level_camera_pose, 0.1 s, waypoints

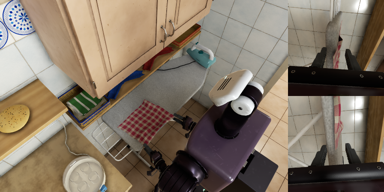R 203 1260 717, -80 10 59, -8 -99 6, 46. L -9 1259 493, -61 10 79, -6 -99 8, 46. Base. Camera 2140, -1 81 58, 100 2 0
R551815429420510559492401506046 L498815373439510579494401508046 B500500500

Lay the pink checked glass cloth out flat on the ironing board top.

R550814429420512559491401507042 L498814374440511579493401509042
